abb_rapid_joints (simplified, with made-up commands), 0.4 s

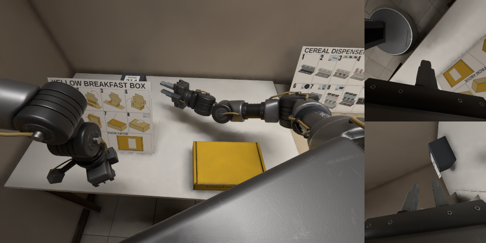R joints 44 42 -81 90 23 -9 -23, 671 -180 139, 85 52 -10, -17 8 -98, 30. L joints 101 10 -112 130 -68 -4 118, 364 98 162, 0 0 -100, 100 2 0, 0. Torso joints 771. Base. Camera 117 -29 677, 53 -23 -81, -40 -92 0
T_ROB_R: MoveAbsJ [44.1,41.6,-80.5,90.0,23.3,-8.7,-23.2], v10, fine, tool0;
T_ROB_R: g_MoveTo 29.8;
T_ROB_L: MoveAbsJ [101.0,10.1,-111.8,129.8,-68.0,-4.1,117.8], v10, fine, tool0;
T_ROB_L: g_MoveTo 0.0;
Set_torso [771.2];
Set_base [0.0,0.0,0.0];

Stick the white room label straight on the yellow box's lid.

T_ROB_R: MoveAbsJ [43.0,27.9,-80.2,73.4,28.3,-5.4,-29.1], v200, fine, tool0;
